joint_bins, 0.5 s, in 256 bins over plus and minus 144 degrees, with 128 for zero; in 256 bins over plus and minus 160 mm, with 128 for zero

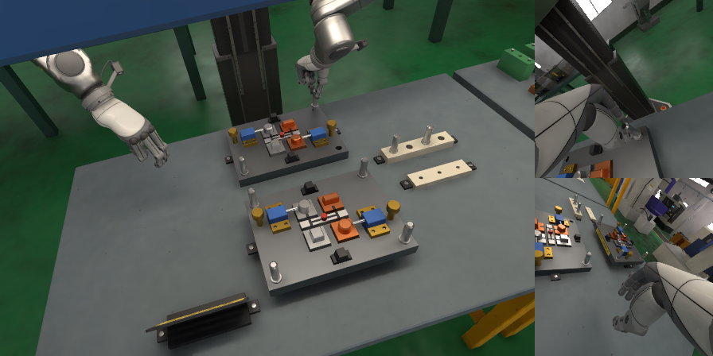R joints 64 89 -114 122 -3 -12 80, 472 -336 155, 0 1 -100, 77 63 0, 40, tips 14 23 134, 26 79 135, 7 79 135, -11 43 71. L joints 72 46 -106 131 98 -54 -82, 304 127 95, -1 0 -100, 98 22 -1, 2, tips 16 -37 134, 17 -62 135, 7 -49 68, -11 -47 60. Torso joints 870. Base. Camera 1077 -161 643, -67 9 -74, 26 96 -11

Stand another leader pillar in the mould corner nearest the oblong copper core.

127 128 128 128 128 128 128 98 128 128 128 128 128 128 128 128 128 128 128 128 127 127 127 127 127 129 128 0 128 128 128 128 128 128 128 128 128 128 128 128 130 128 128 128
